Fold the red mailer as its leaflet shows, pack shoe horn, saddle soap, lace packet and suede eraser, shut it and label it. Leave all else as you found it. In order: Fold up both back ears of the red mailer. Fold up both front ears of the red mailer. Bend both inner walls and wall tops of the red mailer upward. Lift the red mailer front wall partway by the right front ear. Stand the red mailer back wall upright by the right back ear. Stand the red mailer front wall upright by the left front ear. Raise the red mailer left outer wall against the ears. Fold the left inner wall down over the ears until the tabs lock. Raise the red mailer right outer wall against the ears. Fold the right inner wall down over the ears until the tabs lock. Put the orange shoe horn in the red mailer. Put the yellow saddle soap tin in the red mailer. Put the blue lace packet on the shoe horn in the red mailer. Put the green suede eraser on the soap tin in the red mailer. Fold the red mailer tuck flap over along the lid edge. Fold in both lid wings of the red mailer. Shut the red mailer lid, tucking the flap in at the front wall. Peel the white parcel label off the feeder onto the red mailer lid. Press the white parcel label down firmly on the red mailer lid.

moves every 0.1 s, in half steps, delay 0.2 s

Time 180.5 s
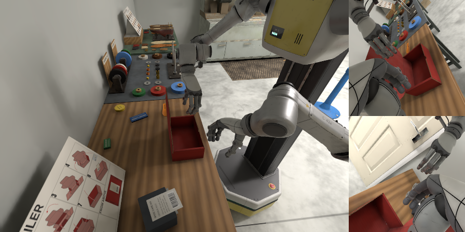C541 R514615405477597489544500410060t512513634i525588635m507589635r488588631e532586517 L541615349476597489544500410059t512487634i525412635m507412636r488411631e640596325

B515482581
B514483578
B513484574
B512486568
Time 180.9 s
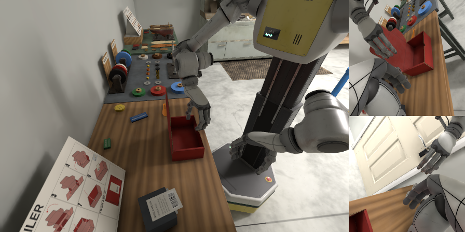C541 R519615380480597484564500423060t512513634i525588635m507589635r488588631e510586493 L559615332480597484564500423059t512487634i525412635m507412636r488411631e660596332

B511487561
B510489552
B508490543
B505493532
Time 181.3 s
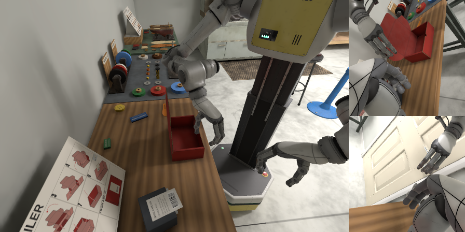C541 R528615362484597480577500437060t512513634i525588635m507589635r488588631e497586470 L576615322483597480577500437059t512487634i525412635m507412636r488411631e676596342

B503495521
B502498510
hold
hold
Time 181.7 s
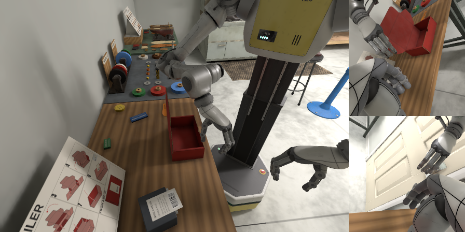C541 R533615354486597479582500443060t512513634i525588635m507589635r488588631e492586458 L584615319485597479582500443059t512487634i525412635m507412636r488411631e683596349

hold
hold
hold
Ri500501500
Rt499496501i498506501m499490496r500497499
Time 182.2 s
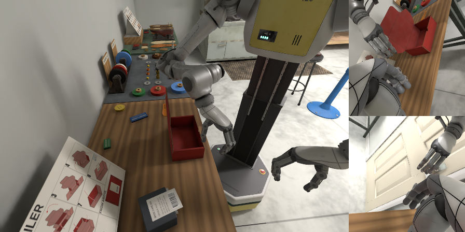C541 R533615354486597479582500443060t512513634i525588635m507589635r488588631e492586457 L584615319485597479582500443059t512487634i525412635m507412636r488411631e683596349

Rt498488501i496514501m499475484r500477491
Rt497482500i494516500m500461460r500460471
Rt497483498i493516498m501472455r500462453
Rm501487469r502480456
Rt499495499
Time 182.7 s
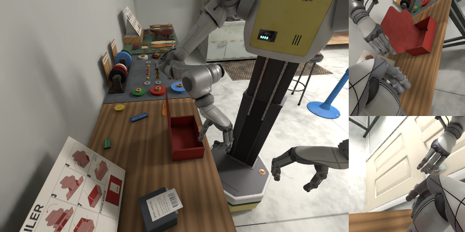C541 R533615354486597479582500443065t510497635i520605636m505553605r488554610e492586457 L584615319485597479582500443059t512487634i525412635m507412636r488411631e683596349

Rm500499494r501499491
Rr500501495
Rr500501496
R500500506500502500500t500503501i500496501m500500499
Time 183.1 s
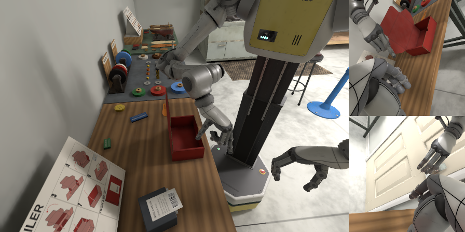C541 R533615354486597479582500443073t509490633i516612634m506547582r490542575e492586457 L584615319485597479582500443059t512487634i525412635m507412636r488411631e683596349

R492506532500514498500t501507501i500492501
R485514561498528496500t501510501i500490501
R480518579498536494500t502510500i500490500
R480520583498538494500t501509500i500490499
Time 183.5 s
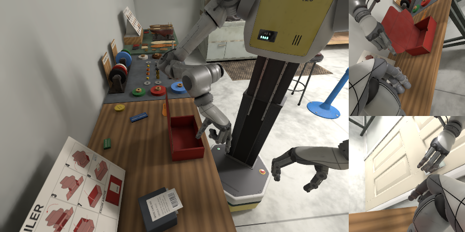C541 R532616358485597480578499438064t510495634i516605636m506547581r489543572e492587460 L584615319485597479582500443059t512487634i525412635m507412636r488411631e683596349

R480520581498538494500t502509497i500490495
R480522577500538494500t502509494i500490492
R480522577500538494500t502510491i500491490
R480522579500538494500i500496495e557526595
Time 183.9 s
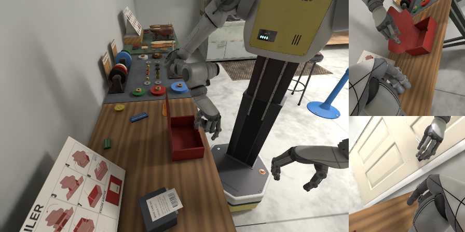C541 R528620375485597482558494419044t512508633i516590632m506547581r489543572e498594481 L584615319485597479582500443059t512487634i525412635m507412636r488411631e683596349

R482520579500538494500t501504495i500497496
R482520579500538496500t501503496
R480520579500538496500t500502498i501500500
R480522579500538494500t500504502i501495499m500500499r500500499
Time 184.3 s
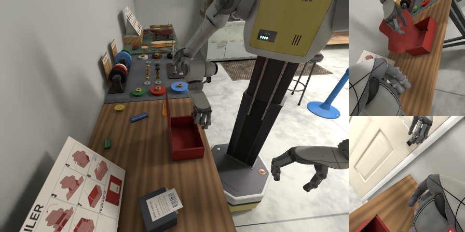C541 R523624391486598486534492406032t514517624i516583624m506547581r489543572e509599502 L584615319485597479582500443059t512487634i525412635m507412636r488411631e683596349

R480522579500538494500t500499502i500499500m500500499r499500500
R480522579500538496500t500500501r499500500
R480520577500538496500t500500498m500500501r500500501
R482520577498538496500r501500500
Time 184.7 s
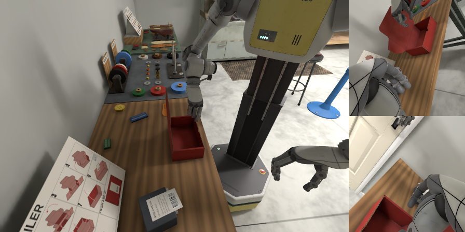C541 R519629408487599490506491401029t514519624i517580623m506547580r489543571e524599520 L584615319485597479582500443059t512487634i525412635m507412636r488411631e683596349

R482520579498538494500i500501500
R480522579500538494500
R480522577500538494500
R480522577500538496500
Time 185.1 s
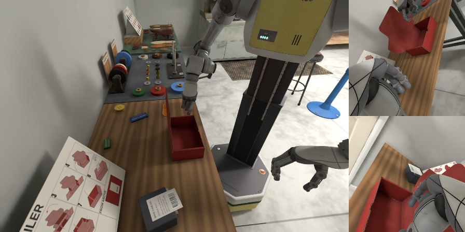C541 R515633424490599492479490403029t514519623i517582624m506547581r490543571e542597535 L584615319485597479582500443059t512487634i525412635m507412636r488411631e683596348

R480522579500538496500
R480522579500538494500
R480522579500538494500
R480522579500538494500
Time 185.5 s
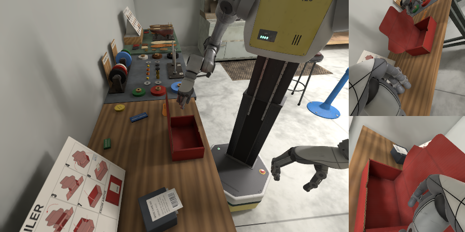C541 R511638440492600494453491412029t515519623i517582624m506547581r490543571e560593544 L584615319485597479582500443059t512487634i525412635m507412636r488411631e683596348

R480522579500538494500
R480522579500538494500
R480522577500538494500
R478520575500540496500
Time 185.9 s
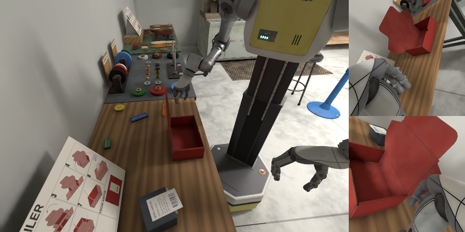C541 R507642457496600496430494429029t514519623i517582624m506547581r490543571e576589547 L584615319485597479582500443059t512487634i525412635m507412636r488411631e683596348

R472518569500540496500
R465514556500538496500
R454510536500538496500
R443506517500538498500
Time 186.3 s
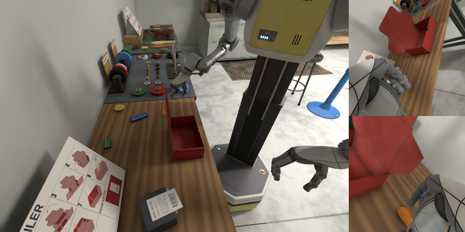C541 R501646472499600496413497451029t514519623i517582624m506547581r490543571e588587546 L584615319485597479582500443059t512487634i525412635m507412636r488411631e683596348

R432504501500540500500
R425504488502538500500e447556443
R433522483502532500500e443548449
R445544485500524500500e454536460
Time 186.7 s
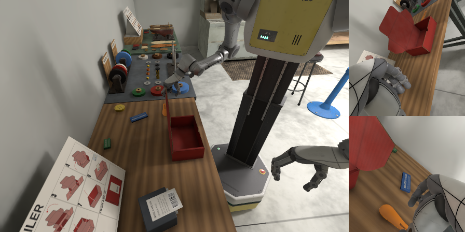C541 R489647475499600495403498477029t514519623i517582624m506547581r490543571e587596536 L584615319485597479582500443059t512487634i525412635m507412636r488411631e683596348

R468564492500514502500e471520478
R490568497500506502500e487510487
R502548500e501506490
hold
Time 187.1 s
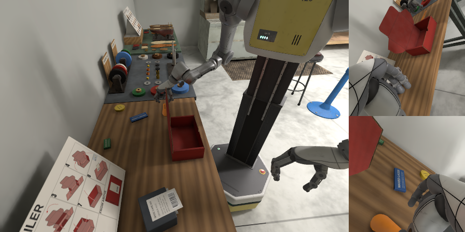C541 R479658473499600496400498492029t514519623i517582624m506547581r490543571e577603529 L584615319485597479582500443059t512487634i525412635m507412636r488411631e683596348

R502502498
hold
hold
hold
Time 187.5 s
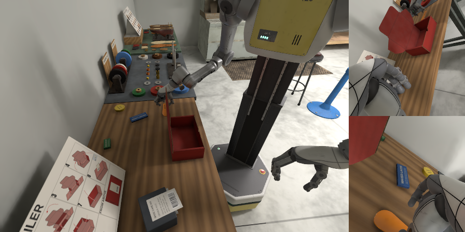C541 R480662473499600496400498492029t514519623i517582624m506547581r490543571e577604528 L584615319485597479583500443059t512487634i525412635m507412636r488411631e683596348

R500518502500498500500
R500536502
R500546500500498500500
R500544500500498500500
R502540500e492500500
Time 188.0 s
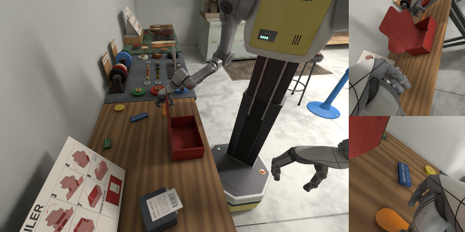C541 R479666473499600496400498491029t514519623i517582624m506547581r490543571e577604527 L584615319485597479582500443059t512487634i525412635m507412636r488411631e683596348

R502532502e490498503
R502518502
hold
hold
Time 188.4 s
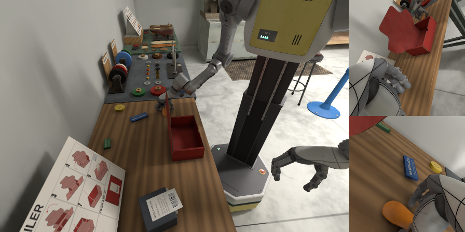C541 R479674473499600496400498490029t515519622i517582624m506547581r490543571e576605525 L584615319485597479582500443059t512487634i525412635m507412636r488411631e683596348

R500504502
Rt500501500i500498500
Rt501505500i501495500
hold
Ri500495500
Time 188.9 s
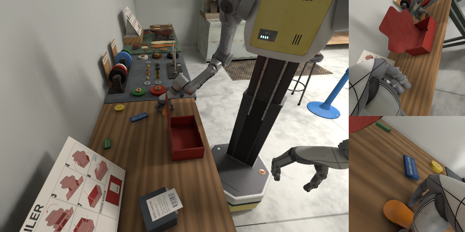C541 R479674473499600496400498490029t515519622i517582623m506547581r490543571e576605526 L584615319485597479582500443059t512487634i525412635m507412636r488411631e683596348

R502504502t500503501i500496501
Rt500503501i500496501
Rt501504500i501495500
Rt501504500i501495500
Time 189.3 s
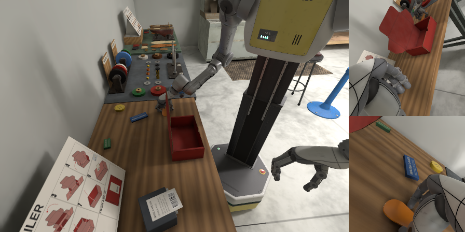C541 R479674473498600496400498490022t515524622i517577623m506547581r490543571e576605525 L584615319485597479582500443059t512487634i525412635m507412636r488411631e683596348

Rt500501500i500498500
Rt500502500i500497500m500500499
Rt500505499i500495498m500500497r500500497
Rt500507499i501493498m500500496
R502502502t500507499r500500497
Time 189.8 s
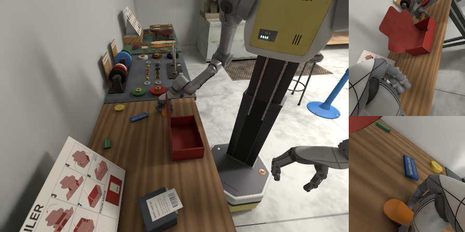C541 R479675473498600496400498490019t516525622i517575623m506547580r490543571e576605525 L584615319485597479582500443059t512487634i525412635m507412636r488411631e683596348

R502490502t500506499m500500497r500500497
R500472502t500506499m500500497r500500497
R500438502t500505499i501495499m500500497r500500497
R500410502t500503500i500497500m500500497r500500497
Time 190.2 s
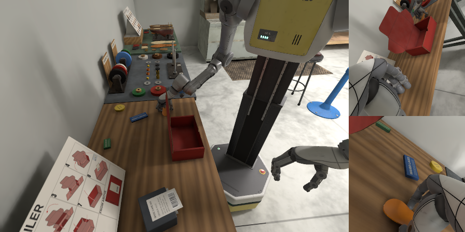C541 R479673473499600496400498490018t516526622i517574623m507547576r490543567e576605526 L584615319485597479582500443059t512487634i525412635m507412636r488411631e683596348

R502398502t500503500m500500497r499501498
R502402500m500501498e482482531
R502438502t500505499i501495498r500502499e483488521
R500478500t500505499m500501499
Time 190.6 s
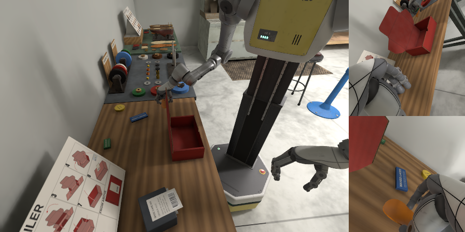C541 R479655473498600496400498490019t516526622i517574624m507547572r489544563e575602531 L584615319485597479582500443059t512487634i525412635m507412636r488411631e683596349

Rt500506499i501494498m500501498r500501498
Rt500507498r500501498
R510498503t501507498m500500498
R548490508500496500500t500507499i501493498
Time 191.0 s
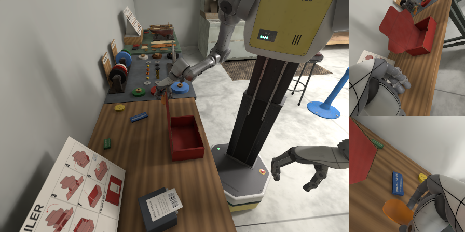C541 R479650473499600496400498490019t516526622i518574623m507549570r489546562e573600533 L584615319485597479582500443059t512487634i525412635m507412636r488411631e683596348

R588482510500492500500t500507499
R610478506500492500500
R607480487500490500500e575462522
R583484450500490500500e530484510
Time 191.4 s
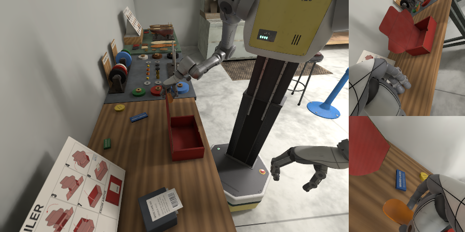C541 R491648474499600496401498487018t516526622i517574623m507548568r489546561e582597536 L584615319485597479582500443059t512487634i525412635m507412636r488411631e683596348

R554490415500490500500e493518480
R529496393498490498500e456542464
R518498387498490498500e445552449
R514496387500492498500e435552443
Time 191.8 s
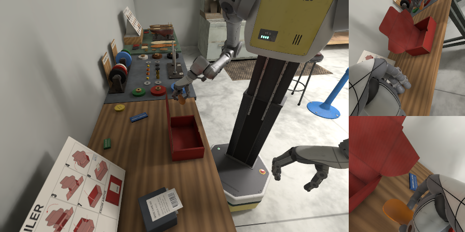C541 R507645461498600497402497480018t516526622i517574623m507548568r489546561e591595536 L584615319485597479583500443059t512487634i525412635m507412636r488411631e683596348

R516494387500492498500e431550436
R518496389498492500500e440548429
R516496389498492500500e432544426
R516494387498490498500e430538418
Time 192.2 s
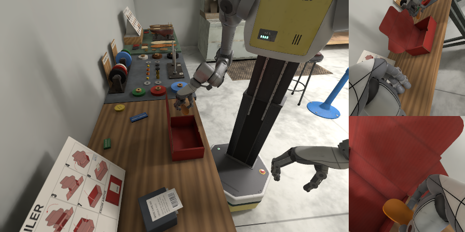C541 R510644437499600497403498475018t516527622i517574623m507548568r489546561e578605524 L584615319485597479582500443059t512487634i525412635m507412636r488411631e683596348

R516494391500490498500e422530420
R513496411e441524431
R509498432498494500500
R509500442e474512451
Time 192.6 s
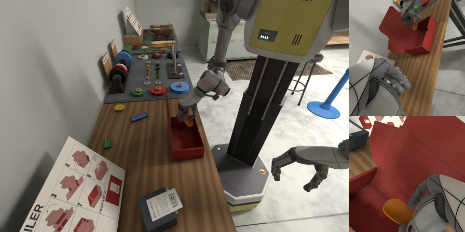C541 R513643414499600497405498469018t516527622i517574623m507548568r489546561e564613508 L584615319485597479583500443059t512487634i525412635m507412636r488411631e683596349

R509504446498496500500t500506499i501494499e454508456
R503530448500496500500t500505499i500495499e456504464
R494562456500496500500t500506499i501494498
R489586473t500507499i501493498
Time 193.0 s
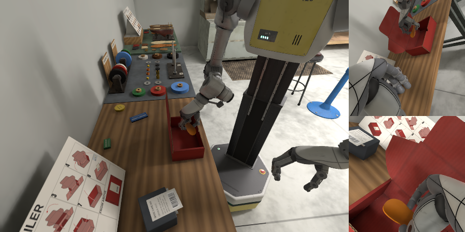C541 R515644401499600496406498466019t516526622i517574624m507548568r489546561e556616497 L584615319485597479583500443059t512487634i525412635m507412636r488411631e683596349

R488596491t500507499
R494592502t500507499e496500506
R498580504t500507498
R500558504t500507498
